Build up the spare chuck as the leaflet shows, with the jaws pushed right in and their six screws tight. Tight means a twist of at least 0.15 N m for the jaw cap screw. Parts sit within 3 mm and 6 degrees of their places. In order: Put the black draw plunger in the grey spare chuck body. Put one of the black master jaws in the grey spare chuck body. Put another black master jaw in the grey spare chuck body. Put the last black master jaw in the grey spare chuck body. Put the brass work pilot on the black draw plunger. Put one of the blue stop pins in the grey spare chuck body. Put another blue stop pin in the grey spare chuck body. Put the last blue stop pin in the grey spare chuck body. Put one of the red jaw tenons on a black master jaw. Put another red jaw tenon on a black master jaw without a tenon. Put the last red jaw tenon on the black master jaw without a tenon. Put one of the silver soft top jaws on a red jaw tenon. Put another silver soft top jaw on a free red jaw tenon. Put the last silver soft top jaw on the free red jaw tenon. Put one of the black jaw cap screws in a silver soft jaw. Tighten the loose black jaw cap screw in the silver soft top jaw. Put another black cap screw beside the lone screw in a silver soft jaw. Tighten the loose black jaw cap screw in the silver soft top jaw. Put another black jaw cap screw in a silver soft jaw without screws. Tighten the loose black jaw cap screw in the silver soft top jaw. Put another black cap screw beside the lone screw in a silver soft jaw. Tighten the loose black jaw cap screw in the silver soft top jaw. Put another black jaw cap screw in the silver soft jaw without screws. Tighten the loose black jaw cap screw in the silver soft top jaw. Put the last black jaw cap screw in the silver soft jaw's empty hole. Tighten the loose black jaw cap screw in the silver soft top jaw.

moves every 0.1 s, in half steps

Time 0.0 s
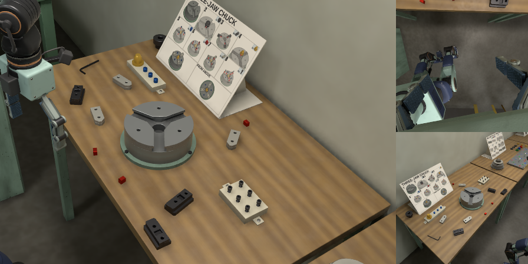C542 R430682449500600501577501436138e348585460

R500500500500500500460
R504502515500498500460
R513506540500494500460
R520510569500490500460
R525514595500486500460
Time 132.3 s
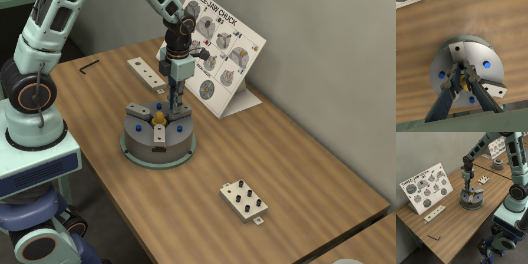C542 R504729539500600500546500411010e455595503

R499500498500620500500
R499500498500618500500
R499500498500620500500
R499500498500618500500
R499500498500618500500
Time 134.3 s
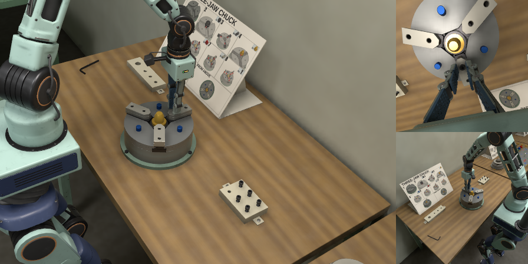C542 R503729538499600499448500585020e443598522

R500500500500406500500
R500500500500388500500
R500500500500382500500
R500500500500382500500
R500498500502380499500
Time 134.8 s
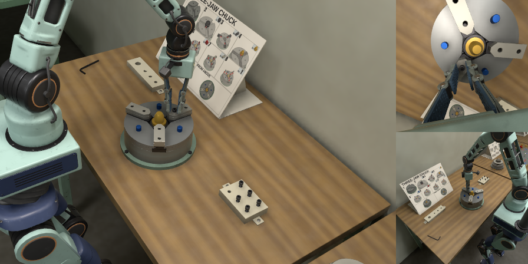C542 R503729538500600499400500502020e447596516

R500498500500380500500
R502500499500382500500
R502500501500382500500
R500500500501382502500
R500500500501382502500
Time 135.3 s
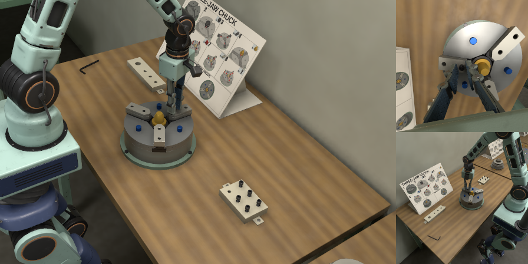C542 R503729538500600500455500411020e451595509

R501500502500382500500
R501500502500382500500
R500500500500382500500
R500500500500380500500
R498500501500382500500
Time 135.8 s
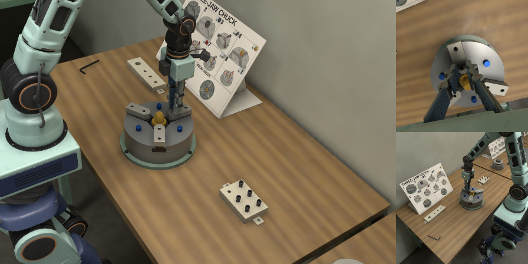C542 R504729539500600500560500420020e455595503

R498500501500380500500
R500500500500382500500
R500500500500382500500
R500500500500382500500
R500500500500380500500
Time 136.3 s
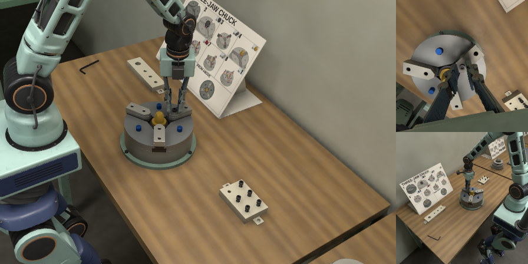C542 R503729539499600501598500520020e460596496

R500500500500382500500
R500502500500384500500
R498502501500380500500e524510468
R499500498500382500500
R499500498500382500500
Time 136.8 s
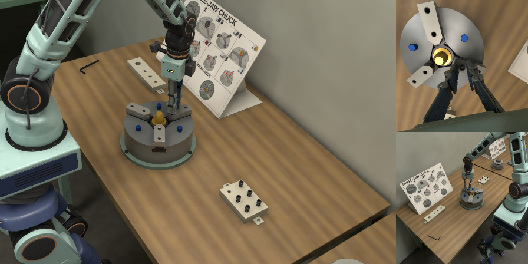C542 R503729538499600500526500597020e466598489

R500500500500386500500
R500500500500410500500
R500500500500442500480
R498500501500472500500
R500500500500492500500
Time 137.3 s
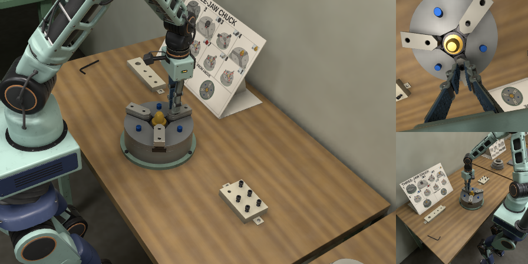C542 R503729538499600499457500590011e470600484

hold
hold
hold
R500500500500532500500
R500500500500568500500
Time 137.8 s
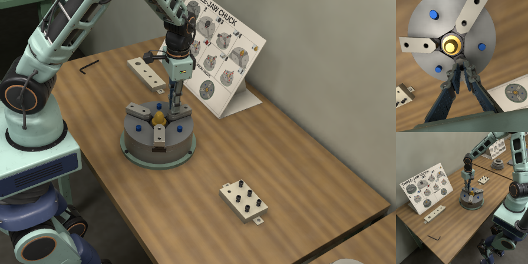C542 R503729539499600500471500596010e469600484

R500500500500594500500
R500500500500612500500
R499500498500618500500
R501500498500618500500
R501500498498618501500
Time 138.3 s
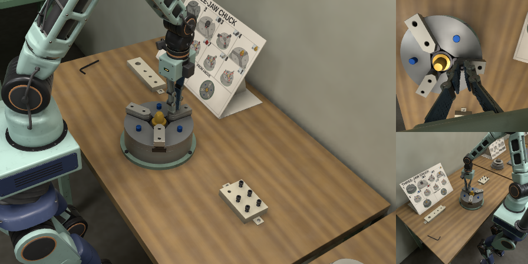C542 R503729539499600501569500572010e464597491

R501500498498620501500
R501500498498618501500
R499500496500618500500
R499500496500620500500
R499500496498620501500
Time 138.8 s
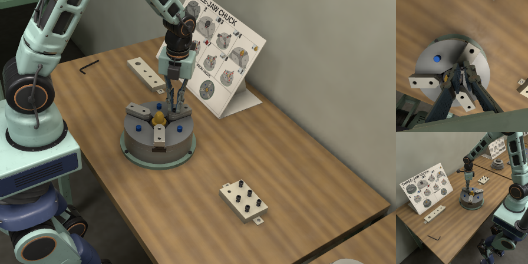C542 R504729539500600501595500469010e458595498

R499500496499620502500
R499500496499618502500
R499500496498618501500
R499500496498620501500
R497500497500618500500
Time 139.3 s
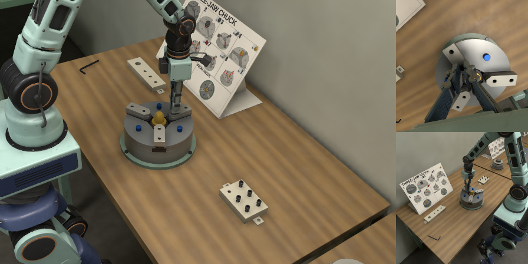C542 R504729539500600500514500401010e454595505

R497500497500618500500
R497500497501620502500
R497500497501620502500
R497500497498620501500
R498500499498620501500
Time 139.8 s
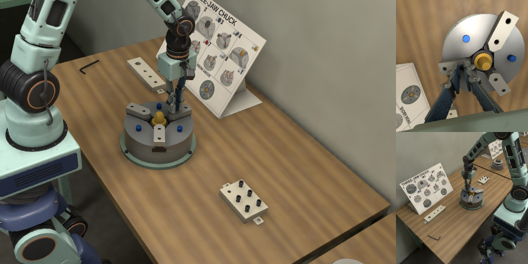C542 R504729538500600500417500444010e450595511

R498500499500620500500
R498500499500620500500
R498500499500620500500
R498500499500618500500
R498500501501618502500
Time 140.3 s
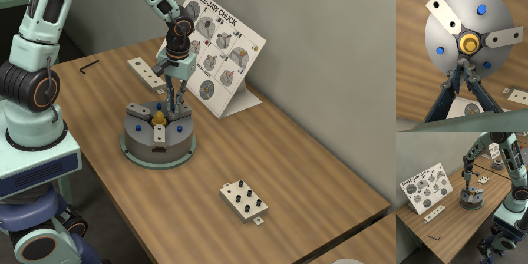C542 R503729538500600500413500550010e445597518

R500500500501614502500
R500500500498590501500
R499500498498560501515
R499500498500530500509
hold
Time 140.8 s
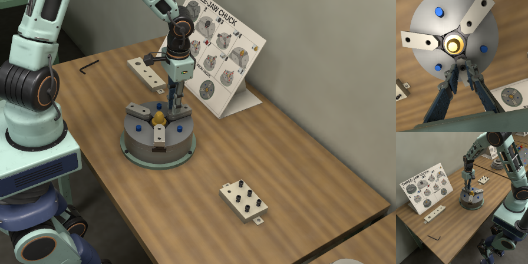C542 R503729538499600500457499590020e443598523

hold
R501500502498494501500
R500500500500466500500
R500500500500434500500
R501500498500408500500
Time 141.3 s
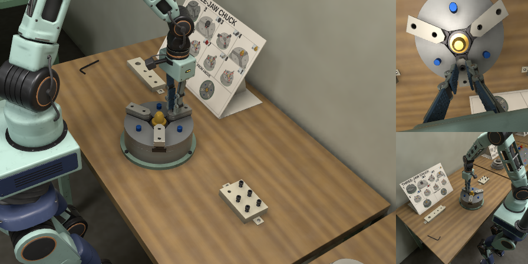C542 R503729538499600500429500571020e444598522

R500500500500388500500
R500500500500382500500
R500500500500382500500
R502500499500382500500
R502500499500382500500
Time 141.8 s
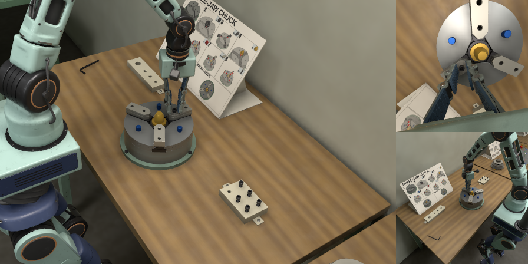C542 R503730538500600499405500469020e448596515

R500500500500380500500
R501500502500380500500
R501500502501380502500
R500498500501382502500
R500498500500382500500
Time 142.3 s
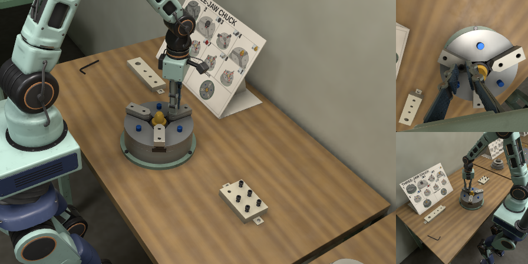C542 R503729538500600500487500401020e452595508

R500500500500382500500
R500502500500380500500
R500500500500384500500
R500500500500380500500
R501500502500380500500
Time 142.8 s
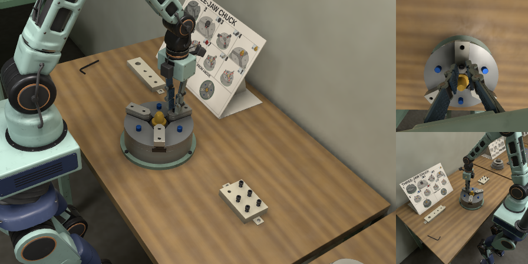C542 R503730538500600500583500445020e456595502

R501500502501380502500
R500500500500382500500
R499500498500382500500
R498500499500380500500
R500500500500380500500
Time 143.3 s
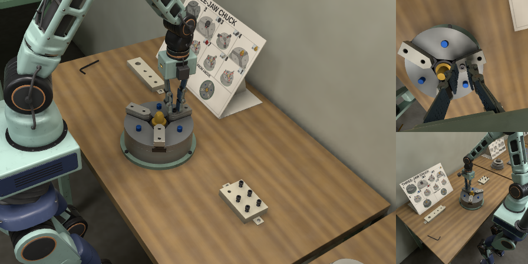C542 R503729538499600500586501551020e461596495

R500502500500382500500
R500500500500382500500
R498500501500382500500
R498500501500380500500
R500500500500386500500
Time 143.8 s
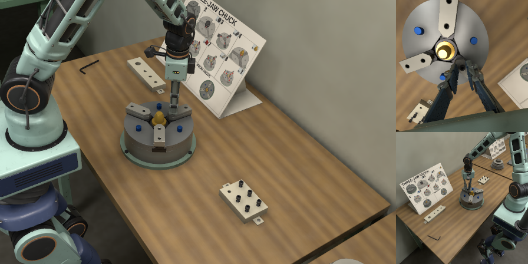C542 R503729539499600500492500600020e466598489

R501500498500412500500
R500500500500442500480
R500500500500470500500
hold
hold
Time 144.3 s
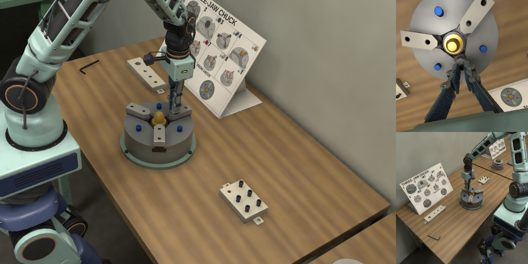C542 R503729538499600499456500590011e469600485

hold
hold
R499502498500532500500
R499502498500568500500
R500502500500596500500
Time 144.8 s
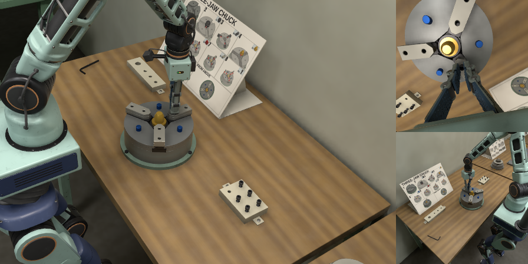C542 R503729539499600500488500599010e467599487

R500502500500610500500
R499502498500614500500
R499502498500616500500
R499502498498616501500
R499502498499614502500
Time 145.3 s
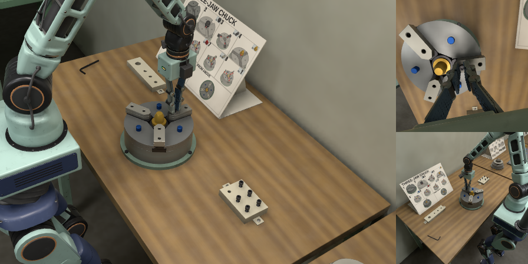C542 R503730539499600501582500558010e462596494

R499502498501614502500
R499502498500616500500
R499502498498616501500
R499502496498618501500
R499502496498614501500
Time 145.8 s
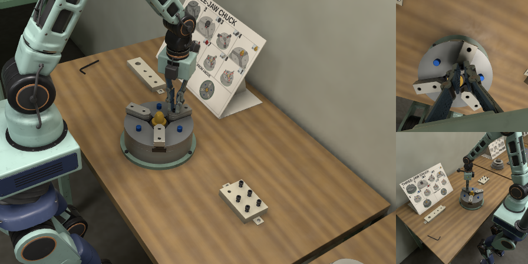C542 R504730539500600501589500454010e457595500

R499502496501616502500
R499502496501616502500
R499502496498616501500
R499502496498618501500
R497500497498616501500
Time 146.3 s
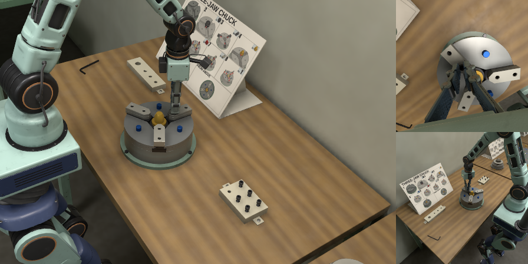C542 R504730539501600501501501400010e453595506

R497500497501614502500
R497500497501616502500
R497500497498614501500
R498502499498616501500
R498502499500616500500
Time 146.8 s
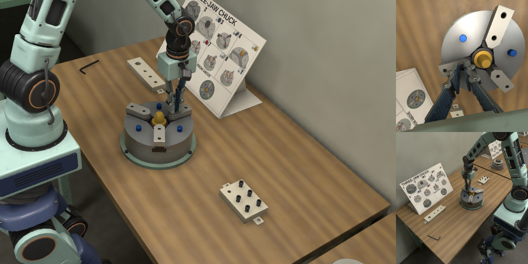C542 R504730538500600500412500453010e449596513

R498502499500614500500
R498502499498616501500
R498500499499614502500
R498500499500604500500
R498500499500588500500
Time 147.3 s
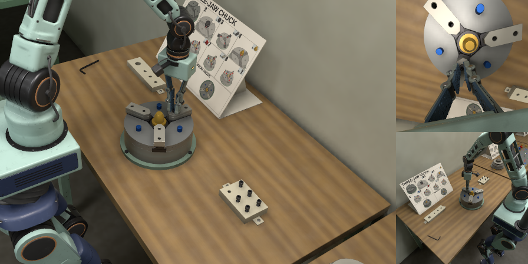C542 R503730538500600500413500550010e445597520

R499500498500570500500e494504514
R499500498498554501500
R499500498498540501500
R499500498500530500500
R499500498500522500500
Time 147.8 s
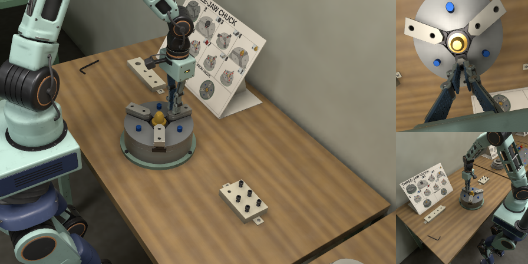C542 R503730538499600500441500581011e443598523

R499500498500518500500
R499500498500514500500
R501500498500508500500
R502500499498506501500
R502500499498506501500
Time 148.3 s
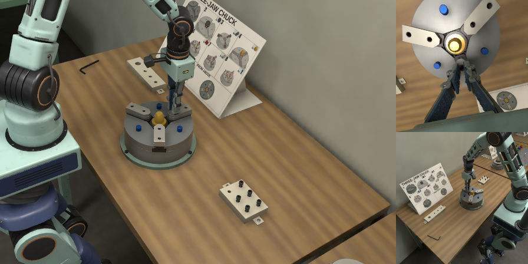C542 R503730538499600500449500586011e443599524

R501500498500506500500
R501500498499508498500
R501502498499512498500
R502500499500516500500
hold
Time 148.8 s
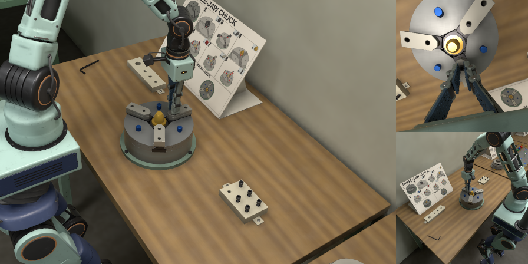C542 R503730538499600500457499590011e442599524

hold
R502500499499502498515
R502500499499502498509
hold
hold
hold
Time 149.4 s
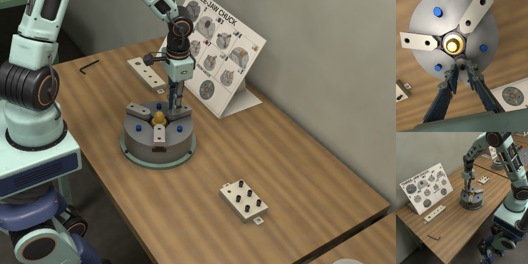C542 R503730538499600500459500591020e442599525

hold
R500500500500466500500
R500500500500438500479
R499500498500454500500
hold
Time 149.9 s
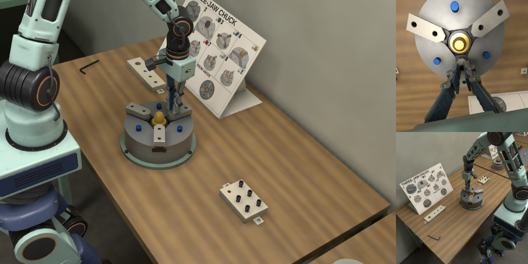C542 R503730538500600500433500575011e443598522

hold
hold
R502500499500508500500
R502500499500516500500
R502500499500516500500
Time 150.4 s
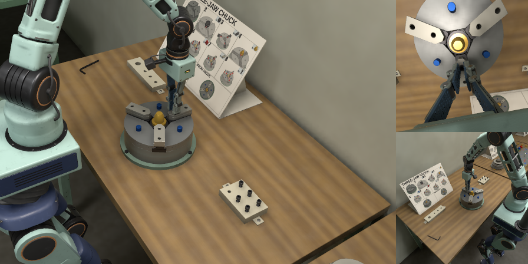C542 R503730538499600500439500579011e443598523

R502500499500514500500
R502500499500510500500
hold
hold
R501500498498502501514
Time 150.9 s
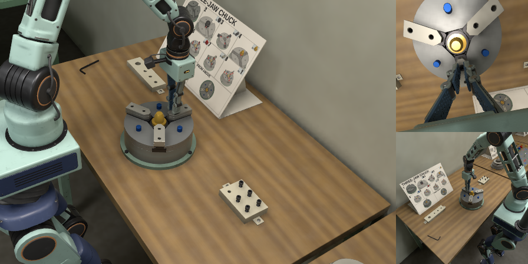C542 R503730538499600500443499582011e443598523

R501500498498502501509
hold
hold
R503490497499494498500
R511472489499482498500
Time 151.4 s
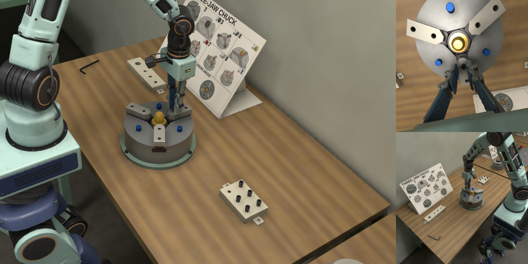C542 R504728538500600499440500580020e443598523

R525466472500460500500
R548472449501434502500
R563484435501414502507
R566490432500404500500
R563494435500400500500
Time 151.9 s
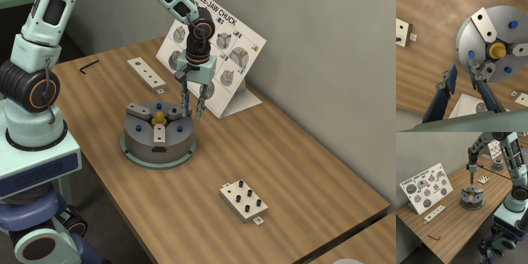C542 R518723523499600499402499521027e450596513

R559496438500402500500
R559498438500402500500
R557500438500402500500
R556502441499402498500
R557506443501402498500
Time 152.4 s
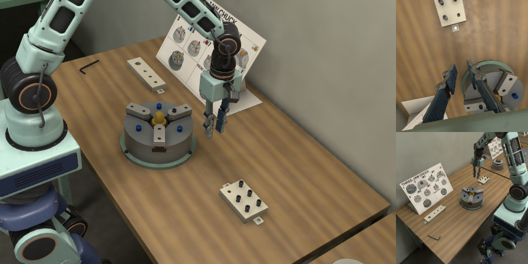C542 R534722506500600500424500435027e463599503

R558510442500400500500
R558514440500402500500
R556524441500400500500
R554536441499402498500
R550550449501404498500
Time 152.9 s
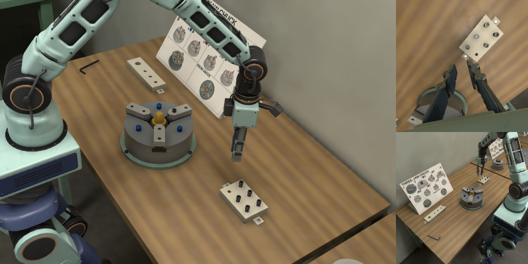C542 R549729490500600500506500400027e477606491

R540566458502408499500
R527570472499424498500
R513560488499448498500
R503538497499470498500
R500516500
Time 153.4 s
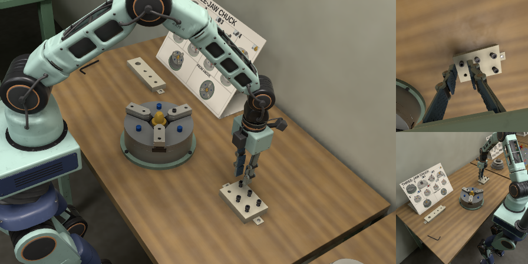C542 R554744485500600501555501417027e488616483

hold
hold
hold
R500510500500500500503
R500520500500500500493
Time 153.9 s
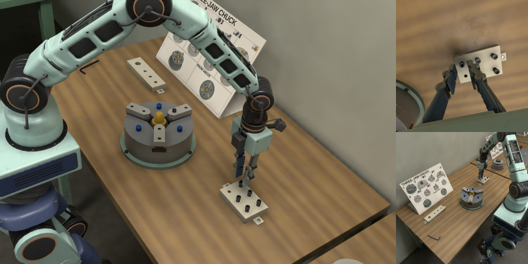C542 R553745485500600501555501417028e488616483

R500522500
R500516500
R500508500
R500504500
R500500500500500500480
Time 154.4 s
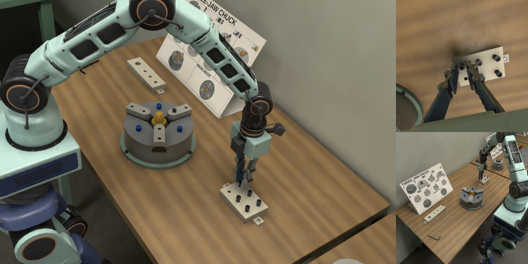C542 R554748485500600501555501416018e489618483

R500500500
hold
hold
hold
hold
R500476500
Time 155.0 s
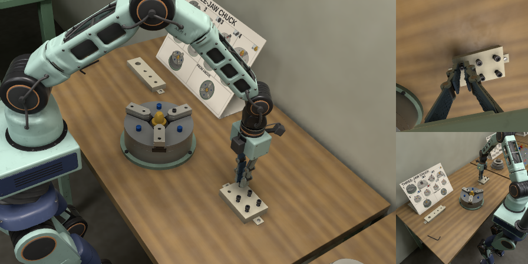C542 R554748485500600501555501416010e489618483

R498448501500494500500
R495422505500462500500
R490412515500428500500
R481414528500408500500
R470426542501402502500
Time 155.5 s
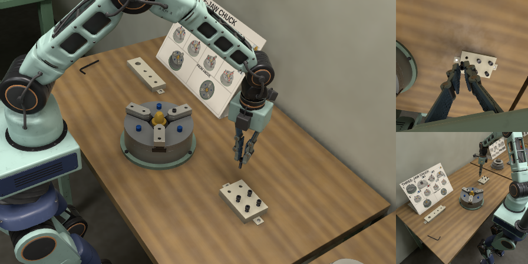C542 R550727490501600501591500458010e480608480

R464446550499402502500
R460458557498400501500
R457470560500402500500
R455478562501400502500
R457488562501400502500
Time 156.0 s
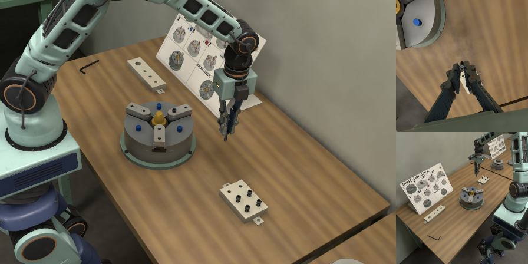C542 R539718506499600500588500548010e471601479

R457492562501402502500
R455496562501400502500
R455498562500402500500
R454500565502400499500
R454500567502400501500
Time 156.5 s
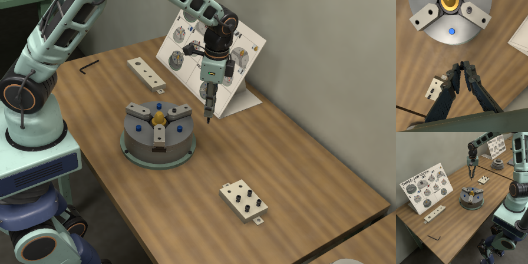C542 R527717523499600500513500599010e468599480

R454502567501402502500
R451504570500402500500
R449506570500406500500
R452510565500416500500
R463516554502434501500e527520501
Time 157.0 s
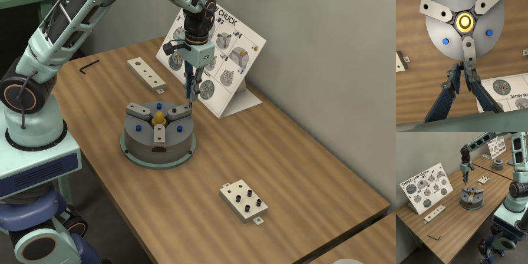C542 R514719541499600499434500575010e470600482

R475518538502456501500e534526488
R488512518502478501500e525520487
R497504505e509508493
R498500501500500500500e501502498
hold
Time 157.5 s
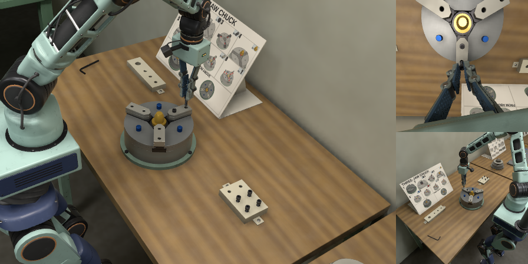C542 R512721545499600500424499564010e475604481

hold
hold
R502504499
R502508499e512510490
R502510499e517512487
R501510498e514510490
